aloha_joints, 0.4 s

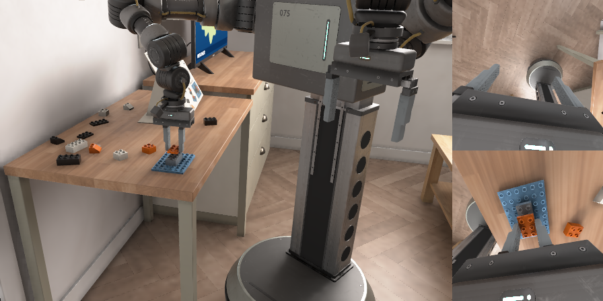R joints 96 34 -119 129 -66 -12 -34, 392 -235 52, 0 0 -100, 57 -82 0, 31. L joints -37 136 44 114 -72 30 150, 459 371 307, 0 0 -100, 0 -100 0, 110. Torso joints 679. Base. Camera 1037 659 516, -64 -66 -40, -73 69 2
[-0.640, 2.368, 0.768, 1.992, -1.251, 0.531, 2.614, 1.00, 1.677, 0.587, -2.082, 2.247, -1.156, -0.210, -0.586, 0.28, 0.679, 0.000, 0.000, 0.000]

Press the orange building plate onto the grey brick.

[-0.640, 2.368, 0.768, 1.992, -1.251, 0.531, 2.614, 1.00, 1.666, 0.588, -2.084, 2.234, -1.152, -0.217, -0.607, 0.00, 0.679, 0.000, 0.000, 0.000]
